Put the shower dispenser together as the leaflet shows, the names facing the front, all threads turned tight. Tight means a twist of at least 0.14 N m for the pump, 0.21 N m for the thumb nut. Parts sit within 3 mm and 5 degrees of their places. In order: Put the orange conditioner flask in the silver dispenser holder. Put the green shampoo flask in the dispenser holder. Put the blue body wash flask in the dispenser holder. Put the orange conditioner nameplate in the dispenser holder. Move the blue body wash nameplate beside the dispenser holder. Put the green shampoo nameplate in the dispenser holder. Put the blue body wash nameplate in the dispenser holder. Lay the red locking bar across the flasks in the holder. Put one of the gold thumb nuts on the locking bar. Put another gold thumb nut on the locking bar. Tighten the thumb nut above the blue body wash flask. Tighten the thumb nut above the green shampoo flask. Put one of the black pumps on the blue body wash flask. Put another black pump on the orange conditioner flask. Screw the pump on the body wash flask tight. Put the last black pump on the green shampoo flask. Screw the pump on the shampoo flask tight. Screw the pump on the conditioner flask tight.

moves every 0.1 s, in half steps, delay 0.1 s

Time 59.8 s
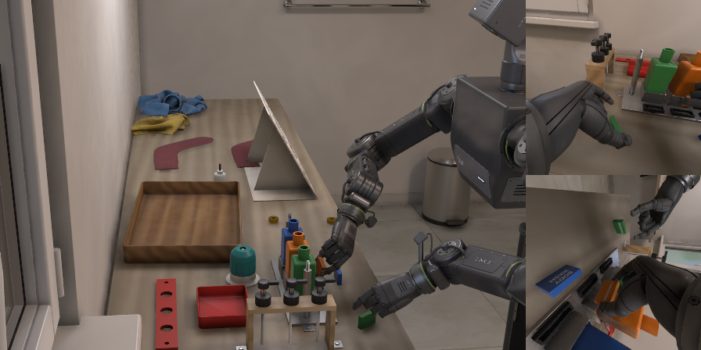C520 R537694626431572499515514402025t512514605i512565605m505538553r491536547l482535542e574660722 L559695588460572556581499559042t513498605i512424605m505464562r491466556l482467550e626640513

R504518500500502502500
hold
hold
hold
hold
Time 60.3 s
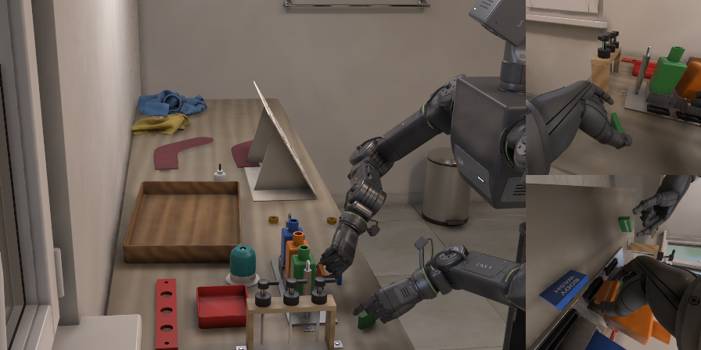C520 R537698625430571502512514402025t512514605i512565605m505538553r491536547l482535542e576663720 L559697587455571555577500563042t513498605i512424605m505464562r491466556l482467550e626642514

hold
hold
R500498504 L500498504
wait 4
R502500502500502500500 L502516502t500496500i500504500
R500500502502504500500 L502530502e494510504
